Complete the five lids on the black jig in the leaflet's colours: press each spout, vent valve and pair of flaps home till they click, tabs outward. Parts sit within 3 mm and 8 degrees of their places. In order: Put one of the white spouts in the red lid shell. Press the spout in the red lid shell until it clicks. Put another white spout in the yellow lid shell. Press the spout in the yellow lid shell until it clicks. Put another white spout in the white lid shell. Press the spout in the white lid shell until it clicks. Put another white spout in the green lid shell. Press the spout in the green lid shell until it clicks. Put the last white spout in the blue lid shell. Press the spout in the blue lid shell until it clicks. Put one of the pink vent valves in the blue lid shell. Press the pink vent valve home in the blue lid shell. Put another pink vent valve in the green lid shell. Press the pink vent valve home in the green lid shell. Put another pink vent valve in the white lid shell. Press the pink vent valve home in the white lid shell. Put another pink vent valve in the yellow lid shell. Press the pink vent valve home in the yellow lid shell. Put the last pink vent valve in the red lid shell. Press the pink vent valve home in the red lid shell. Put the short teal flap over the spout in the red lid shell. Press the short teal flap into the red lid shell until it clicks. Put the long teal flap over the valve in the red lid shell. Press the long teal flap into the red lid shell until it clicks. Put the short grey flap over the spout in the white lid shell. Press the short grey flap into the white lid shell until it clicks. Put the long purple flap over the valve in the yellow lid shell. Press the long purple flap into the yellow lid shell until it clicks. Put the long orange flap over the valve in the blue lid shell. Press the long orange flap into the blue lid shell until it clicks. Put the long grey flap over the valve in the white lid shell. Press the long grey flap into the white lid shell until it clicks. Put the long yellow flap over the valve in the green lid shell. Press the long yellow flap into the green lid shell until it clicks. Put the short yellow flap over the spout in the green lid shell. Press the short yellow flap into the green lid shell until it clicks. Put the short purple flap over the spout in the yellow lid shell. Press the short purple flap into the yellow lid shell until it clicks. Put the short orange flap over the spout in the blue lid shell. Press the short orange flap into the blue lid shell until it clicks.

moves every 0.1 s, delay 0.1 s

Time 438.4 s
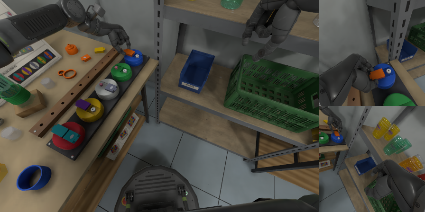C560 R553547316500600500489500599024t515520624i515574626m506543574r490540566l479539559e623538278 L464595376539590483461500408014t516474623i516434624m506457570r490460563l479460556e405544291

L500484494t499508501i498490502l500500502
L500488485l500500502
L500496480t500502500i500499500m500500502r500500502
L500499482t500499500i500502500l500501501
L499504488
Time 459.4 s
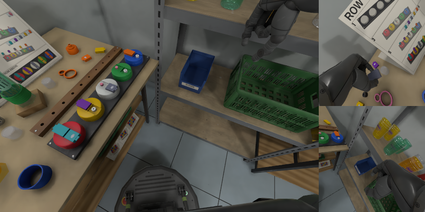C560 R553547316500600500489500599024t515520624i515574626m506543574r490540566l479539559e623538278 L323581274499600500556500417013t515473624i515435625m506455563r490458556l478458551e370563190

L561500507500525499500e507511488
L562500507500525499500e505507492
L561500507500525499500e504506494
L561500507500525498500e502504498
L562499508500525498500e501503499
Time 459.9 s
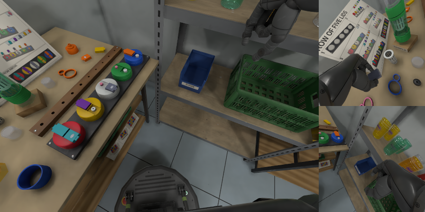C560 R553547316500600500489500599024t515520624i515574626m506543574r490540566l479539559e623538278 L353580277499600500516500401013t515473624i515435625m506455563r490458556l478458551e373566186

L561500508500525499500e499500503
L562500508500525499500e498500504
L561501508500525499500e496497508
L560499512500523499500e492492514
L558500517500519499500e489487520
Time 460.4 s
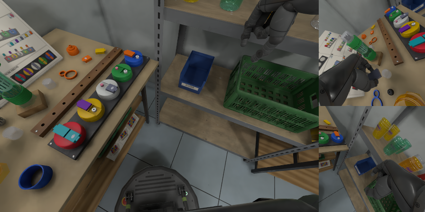C560 R553547317500600500489500599024t515520624i515574626m506543574r490540566l479539559e623538279 L383581282499600500474500403013t515473624i515435625m506455563r490458556l478458551e371566190

L555501525499514498500e486481529
L552499533500510499500e485474538
L547500538500506499500
L543500542
L542500545
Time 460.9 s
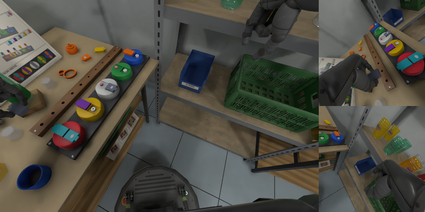C560 R553547316500600500489500599024t515520624i515574626m506543574r490540566l479539559e623538278 L408580298500600499459499409013t515473624i515435625m506455563r490458556l478458551e364552209

L540500545
L541500545
L541500545e510469559
L541499545e515470559
L539500544e520474557
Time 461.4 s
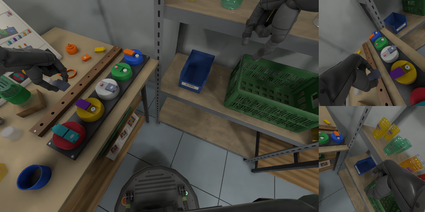C560 R553547316500600500489500599024t515520624i515574626m506543574r490540566l479539559e623538278 L428581321500600499459499409013t515473624i515435625m506455563r490458556l478458551e367536239

L534507537
L527514529
L515517517
L505516507
L500510501
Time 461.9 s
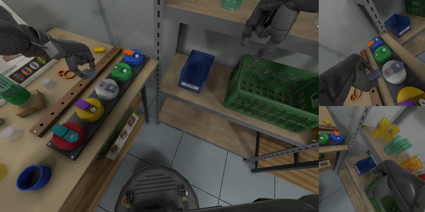C560 R553547316500600500489500599024t515520624i515574626m506543574r490540566l479539559e623538278 L439587333500600499459499409013t515473624i515435625m506455563r490458556l478458551e373533255

Lt500484496i502515496r500499500
hold
L500499499
hold
hold
hold
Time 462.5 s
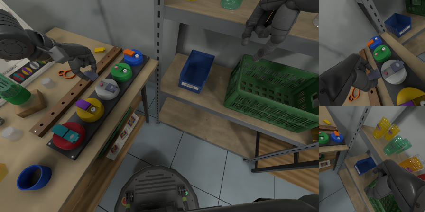C560 R553547316500600500489500599024t515520624i515574626m506543574r490540566l479539559e623538278 L439588333500600500459500409013t514473624i515435626m506455563r490457556l478458551e373533256

L499499498
hold
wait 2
L504499498500499500500
L509500495
L514501493500499500500
